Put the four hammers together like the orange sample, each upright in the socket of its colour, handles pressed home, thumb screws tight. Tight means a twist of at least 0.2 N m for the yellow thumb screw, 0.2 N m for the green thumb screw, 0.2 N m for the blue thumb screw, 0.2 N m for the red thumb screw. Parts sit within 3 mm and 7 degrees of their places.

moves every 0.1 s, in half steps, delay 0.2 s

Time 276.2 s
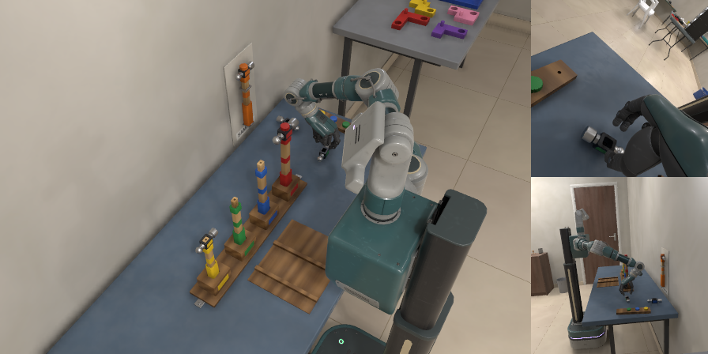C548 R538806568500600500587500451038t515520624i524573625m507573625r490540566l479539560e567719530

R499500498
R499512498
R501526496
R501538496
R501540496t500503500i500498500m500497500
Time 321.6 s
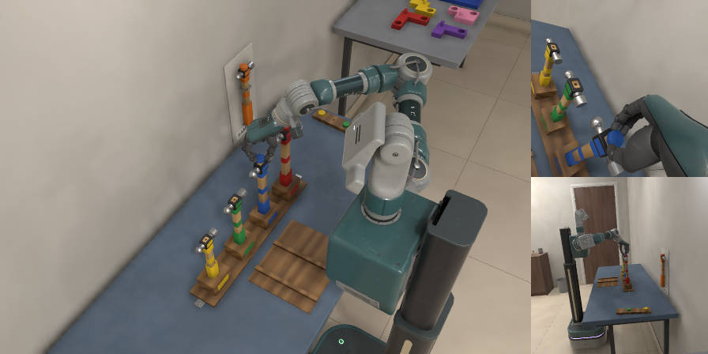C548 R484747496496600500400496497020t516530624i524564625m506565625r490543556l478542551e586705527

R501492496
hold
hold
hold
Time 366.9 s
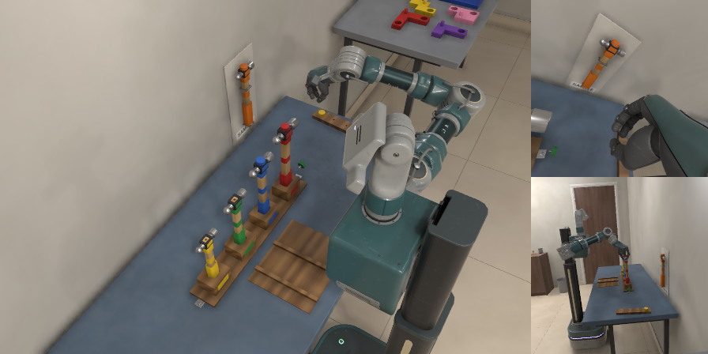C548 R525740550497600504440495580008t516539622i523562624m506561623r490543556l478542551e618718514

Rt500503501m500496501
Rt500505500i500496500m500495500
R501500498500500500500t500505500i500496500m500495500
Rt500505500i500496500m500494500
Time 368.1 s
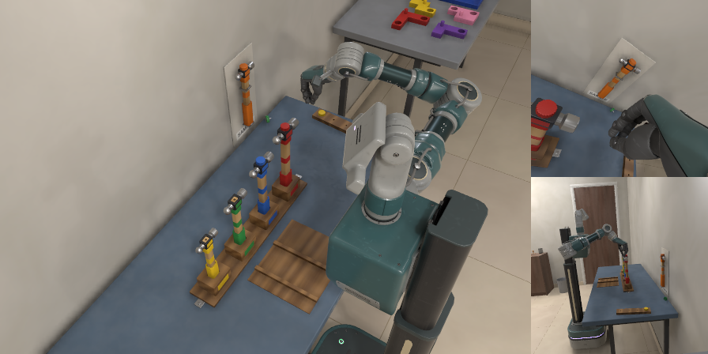C548 R522738545497600503433496574000t515542625i524553626m507551626r490540566l479539559e617718514

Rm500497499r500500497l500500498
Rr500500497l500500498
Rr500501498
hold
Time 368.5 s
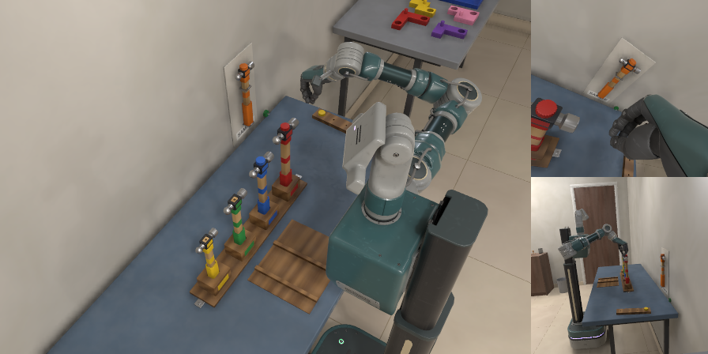C548 R522738545497600503433496574000t515543624i523553625m506551626r490540562l478540556e617718514

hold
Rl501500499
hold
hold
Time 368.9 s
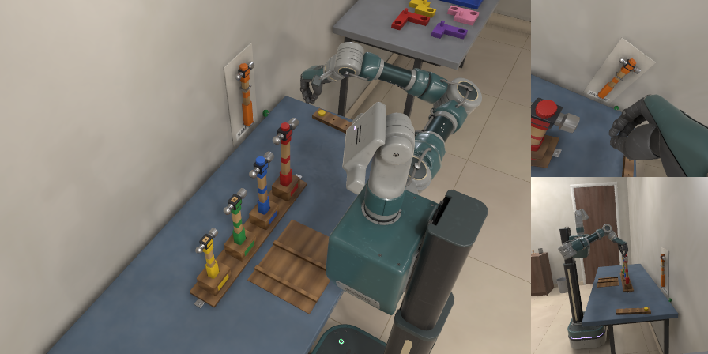C548 R522738545497600503433496574000t515543624i523553625m506551626r490541561l478540556e617718514

hold
Rt500496501i501509503m499495496
Rt499476503i500524504m499487480r500500501l500500501
Rt498462502i495541501m499487462r500500502
Rt498457499i493539497m500497456l500500502
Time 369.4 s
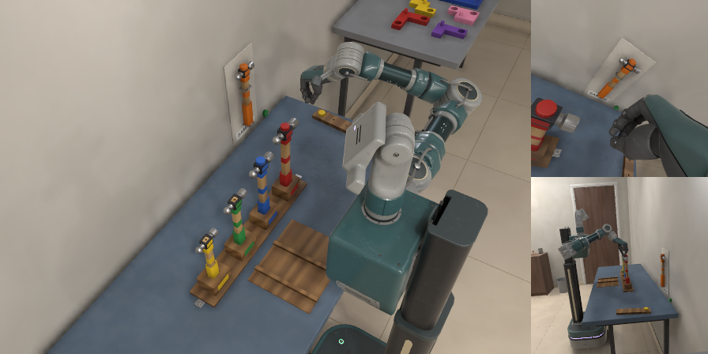C548 R522738545497600503433496574002t515537626i524563628m505546620r490541561l479540555e617718514

Rt501469497i494528495m501504472r500500502
Rt501479496i495514496r500500502l500500502
Rt501489497m501502497
Rm500502497r500500502l500500502
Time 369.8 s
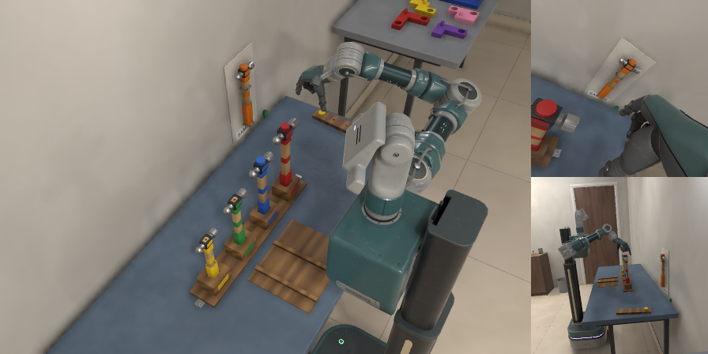C548 R522738545497600503433496574067t515492624i516604624m506542577r490541564l479540557e617718514

hold
Rr500499501
Rr500499501
hold
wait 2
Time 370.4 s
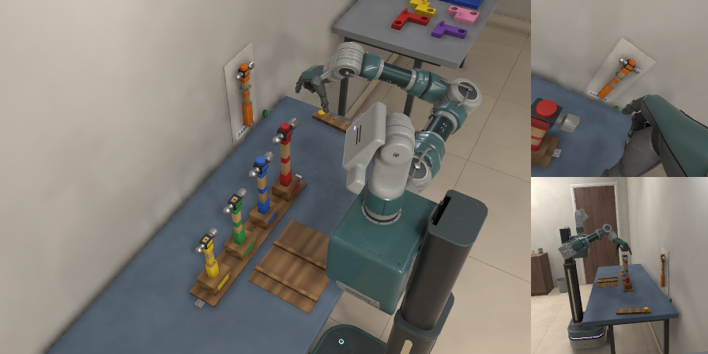C548 R522738545497600503433496574072t515488623i515605624m506544574r490540566l478540559e617718514

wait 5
R498510507500506500500t500508502i500492502
R493526519500514500500t500513502i500486502
R484548538500526500500t500516501i500484501
R478566556498538501500t500512500i500488500
R477576567493546506500t500509500i500490500
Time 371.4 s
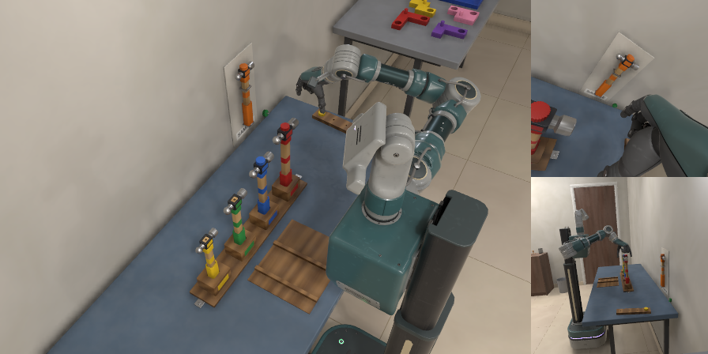C548 R520745551498600503444496583050t515502625i515590626m506544574r490540566l478540559e616717516

R479578572492550515500t500511500i500488500
R482574576494554522500t500503500i500497500
R482572578493556529500t500505500i500497500m500500499r500500499
R482570578496556532500t500499500i500498500m500499500r499500500
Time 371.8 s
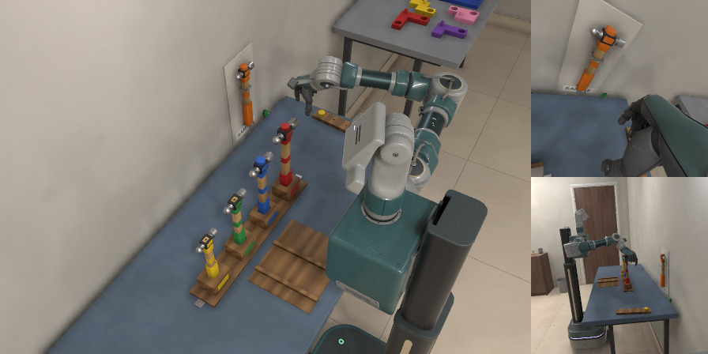C548 R515760565489599500473497596035t515512625i515579626m506544574r490540566l478540559e608716520

R481568580498556532500t500503500i500495500
R481566580501554533500t500503500m500500501
R479566581506554536500t500504500
R478568577510552535500t500504500e438510523
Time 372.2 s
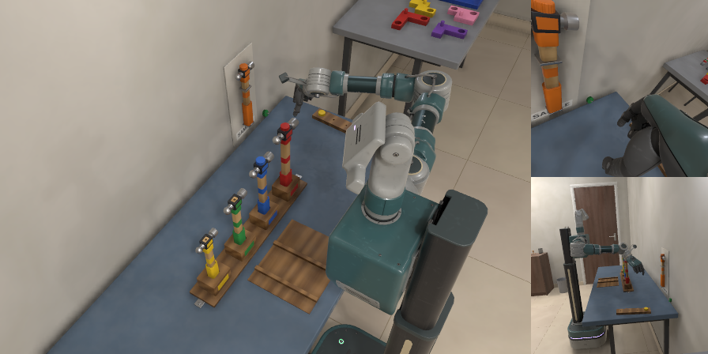C548 R510776585466594508518498598031t515514625i515576626m506543574r490540566l478540559e600717524

R475570573512550534500t500501500i500498500e427518520
R473568574513544532500t500505499i500493499m500500499r500500499
R472574572515536531500t500502500i500499500m501500500r501500500
R470574571516520529500i500501500
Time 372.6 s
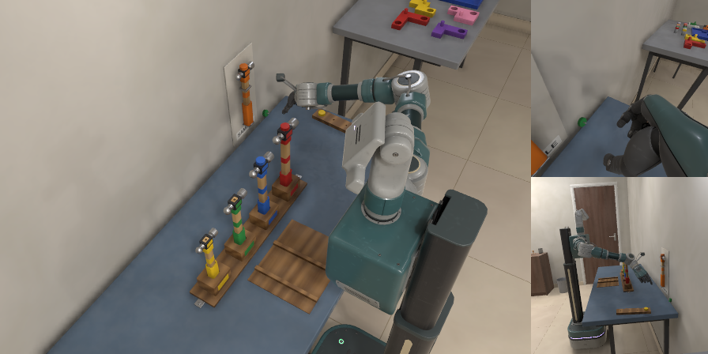C548 R505789600453584526547499588027t515517625i515574625m506544574r490540566l478540559e585721528

R467574567516508527500
R467568559515502523500
R467558545511500518500m499500500
R473540528
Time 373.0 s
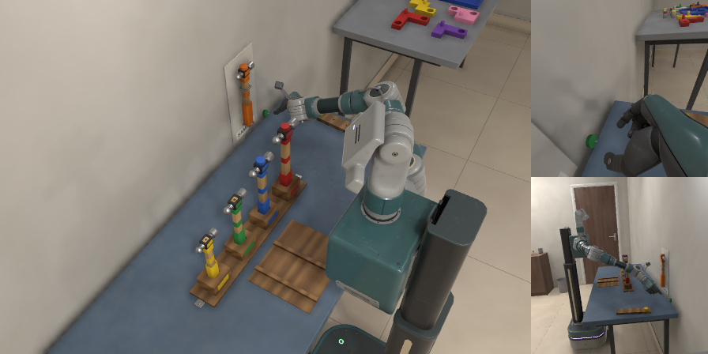C548 R498805615441570539555500584026t515518625i515575625m507544574r491540566l478540559e569733529

R479522514503500503500
R489506505
hold
hold
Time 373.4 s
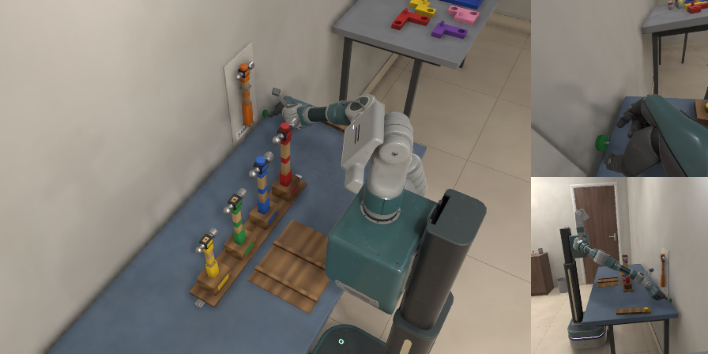C548 R493811619438567540554500584026t515518625i515575625m506543574r491540566l478540559e560739527

hold
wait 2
R498500499t500504500i500497500
R492504502t500508499i500493499m500500498r499500498l501500499
R485512504500498500500t500503500i500498500m501500500r499500500l500499500
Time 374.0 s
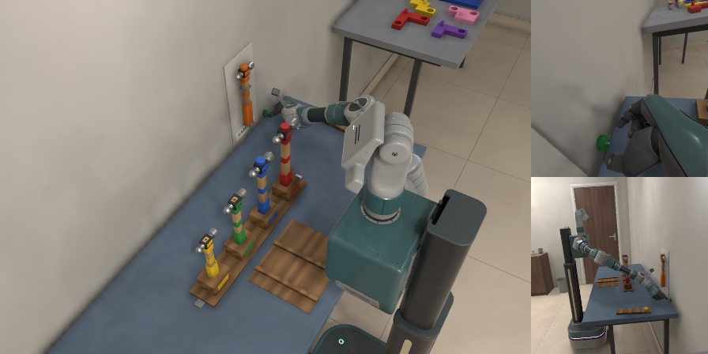C548 R493811619438567541555500584026t515519625i515575625m506543574r491540566l478540559e559740526

R483514507t500499500i499501500
R483514507500498500500m500500501r500500501
R485512506
R488508503
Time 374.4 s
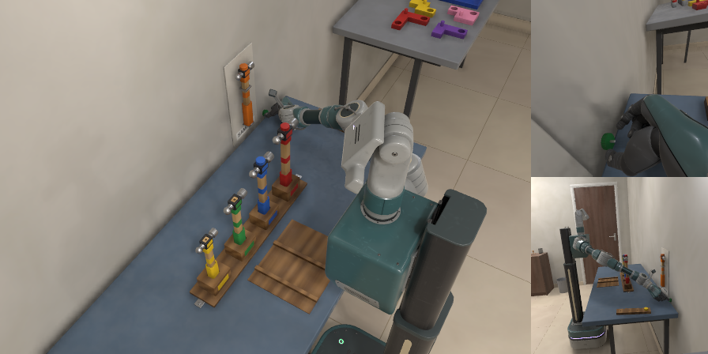C548 R489814622437567540554500584022t515521625i515573625m507543574r490540566l478539559e552744524

R492504502
R496502499
R497502497
hold
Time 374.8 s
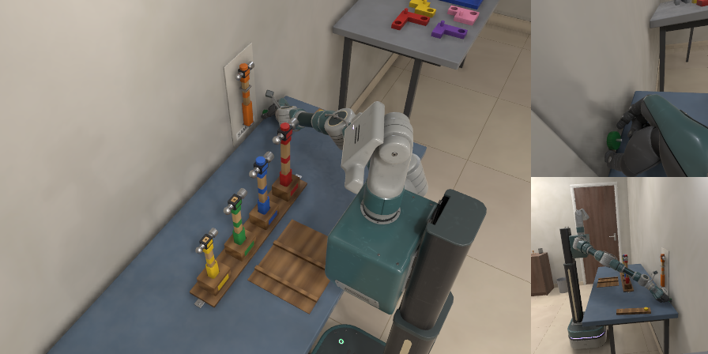C548 R487816623437567539553500585023t515520625i515573625m506543574r490540566l478539559e544748521

hold
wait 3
Rt500506500i500495500
hold
Rt500506500i500495500
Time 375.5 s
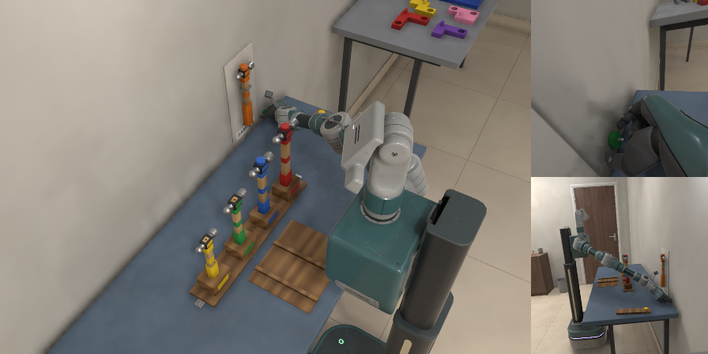C548 R486817623437567540553500585023t515521625i515573625m506543574r490540566l478539559e542749520

Rt500505500i500495500
Rt500505500i500495500
Rt500505500i500495500
Rt500503499i500497499
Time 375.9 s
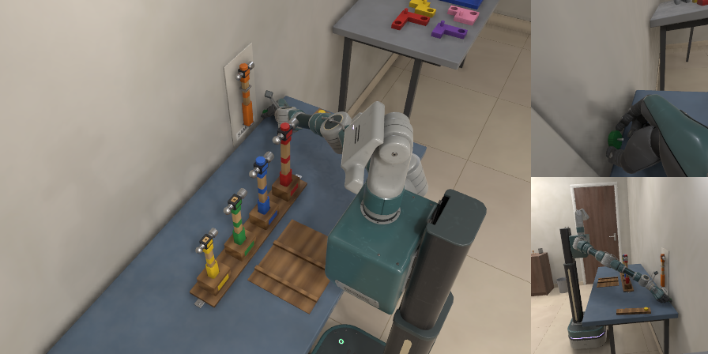C548 R486817623437567540553500584013t515528625i515567626m506543574r490540566l478539559e542749520

Rt500507498i501492498m500500498r500501499l501501499
Rt501512496i502488496m500500497r500500497l501501497
Rt501513496i502487496m500500497
Rt501513496i502487496m500500497r500500497
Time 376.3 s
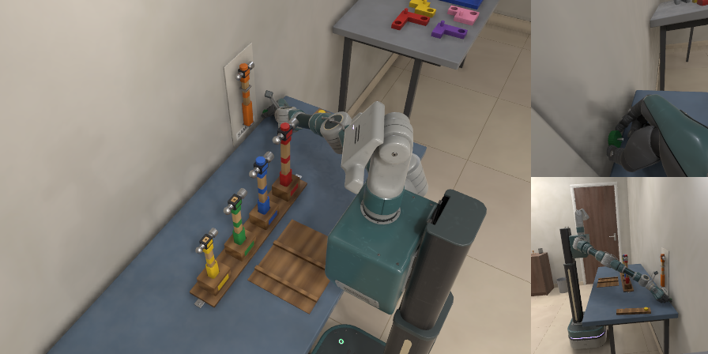C548 R486817623437567540553500584011t515529625i515566625m506543573r490540565l479539559e542749520

Rm500500497r500500497l501500498
Rm500500497l501501498
Rm500500497r500500497l500500498
Rm500500497l500500498
Rm500500497r500501497l500500498
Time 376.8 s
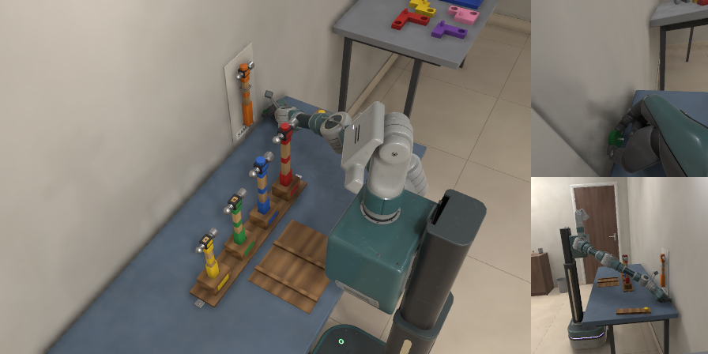C548 R486817623437567540553500584010t515529624i515565625m506544568r490540560l479540554e542749520

R504494493
R511486489m500500497r500501498l500501498
R524476481
R542462472500506500500
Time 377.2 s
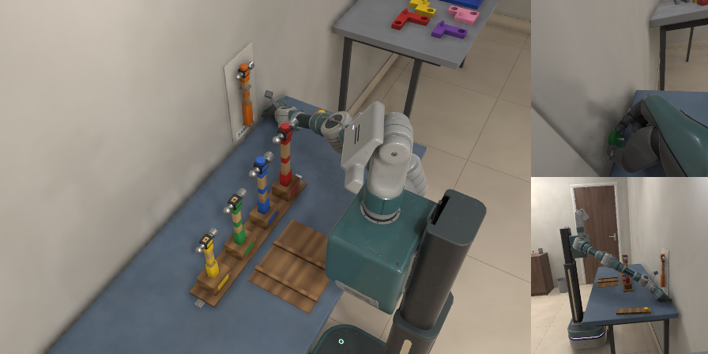C548 R487816623437567540553500585010t515529624i515565625m507544565r490541558l479540552e545747521

R552452465500512500500t502513497m500501499r500501499l500501499
R563454460500522500500e583450521
R578462458500530500500
R589474454500538500500m500501500r499502499
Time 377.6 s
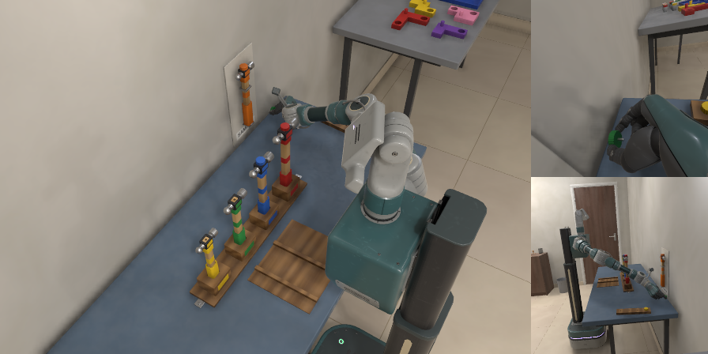C548 R498808617441567546561500579011t515529624i515565625m507544563r490542556l478542551e565736528

R593484453498542501500
R591490446498542501500
R584490437500542500500
R577490427502544499500
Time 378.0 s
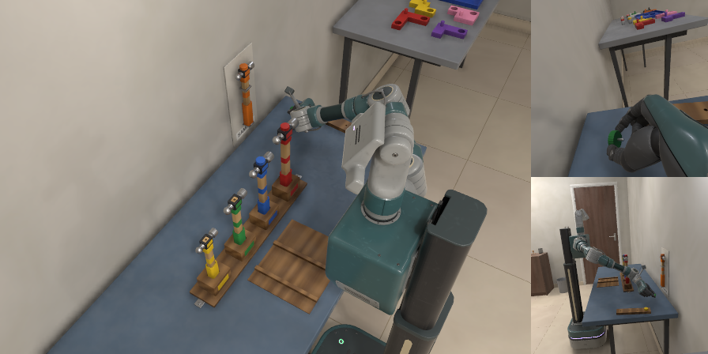C548 R517803608456567560581500559011t515529624i515565625m507545562r490543556l478542551e579731528

R572492422501544502500
R568494417501542502500
R566496415500540500500
R563502412500536500500e518492497
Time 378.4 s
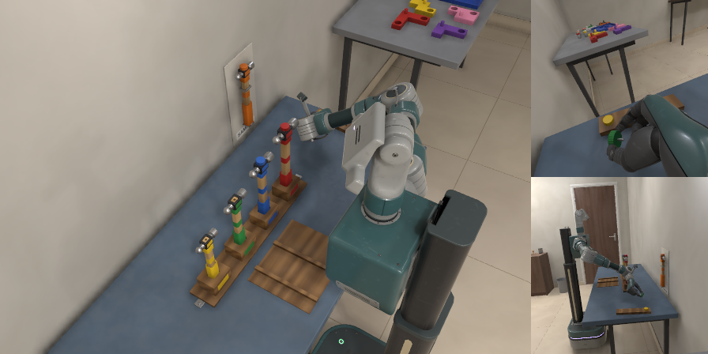C548 R535801591478565573596500528011t515529624i515565625m507545562r490543556l478542551e587729527

R563506412500528500500
R563510412500516500500
R565514411499508498500
R563520412
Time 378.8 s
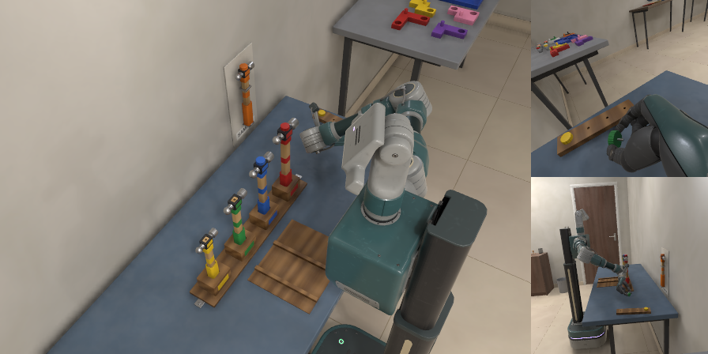C548 R547801575490564576599501513011t515529624i515565625m507545562r490543556l478542551e593728526

R559526415
R549534428500500500500
R537542446
R521542469
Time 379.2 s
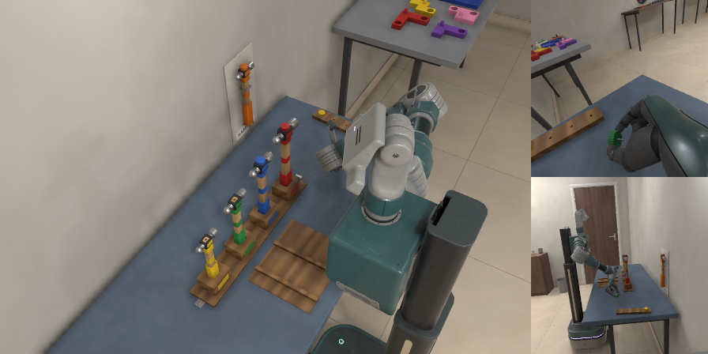C548 R561807557491564576599500511011t515529624i515565625m507545562r490543556l478542551e600728523

R508534485
R501520496
hold
hold
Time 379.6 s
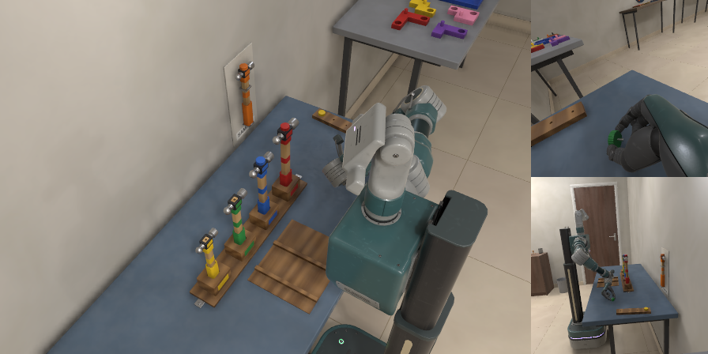C548 R563814555491564576599500511011t515529624i515565625m507545562r490543556l478542551e599730523

Rt500514496
R499500498
R499504498
R499508498
R499508498
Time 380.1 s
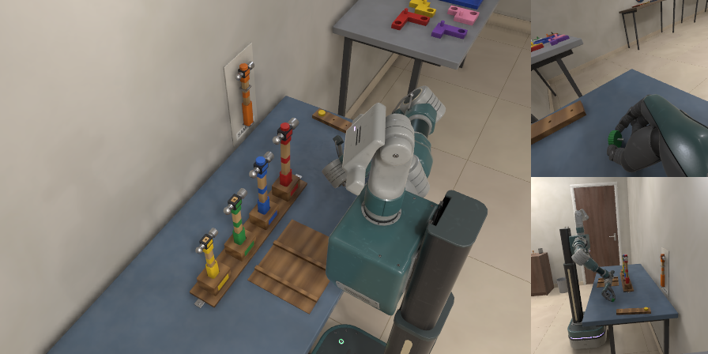C548 R563814555491565576599500511011t515529624i515565625m507545563r490543556l478542551e598731523

R499508498
R501508498
R501508498
R499498498
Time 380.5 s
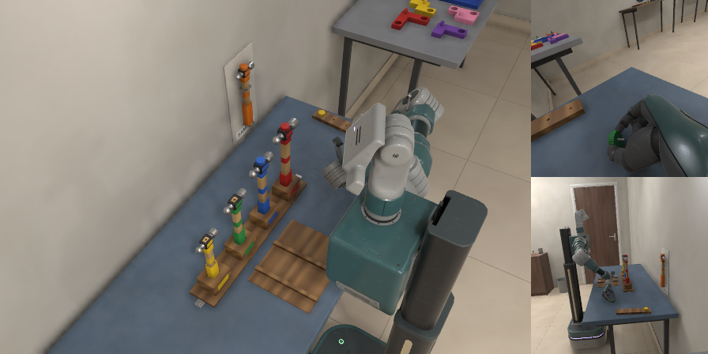C548 R562816555491565576599500511011t514529624i515565625m507545563r490543556l478542551e597732524

R500496500
hold
hold
hold
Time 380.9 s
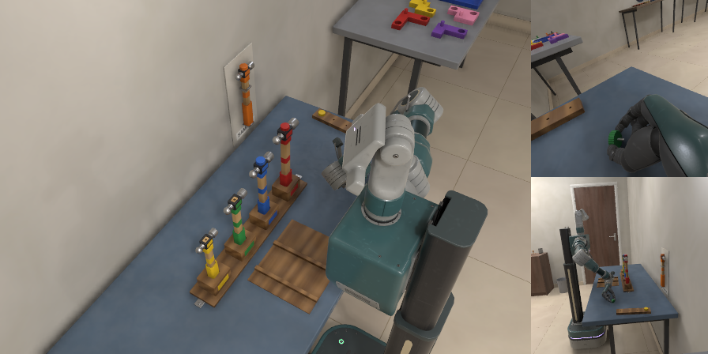C548 R562816555491565576599500511011t515529624i515565625m507545563r490543556l478542551e597732524

hold
Rt501509498i501491498
R501498498t500503499i500497499
Rt500499500i500501500
Rt500499500i500501500
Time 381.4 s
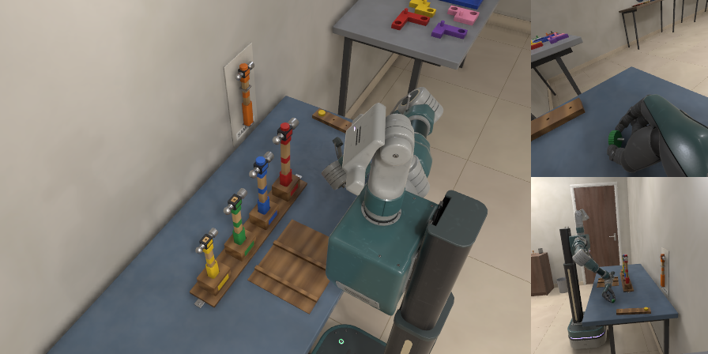C548 R562816555491565576599500511012t515529624i515566625m507545563r490543556l478542551e597732524

Rt500498500i500502500
Rt500498500i500502500
Rt500492500i500506500m500499502r500499502l500499501
Rt500491500i500508500m500498506r500498504l500498504
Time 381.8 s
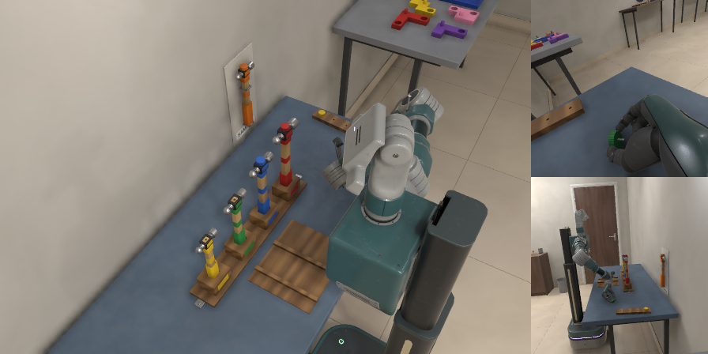C548 R563816555491565576599500511015t515527624i515568625m507545563r490543556l478542551e598732524

Ri500506500m500498507r501497505l501497504
Rm500499507r500499506l501499505
Rm500500506
Rr500500504l500500503
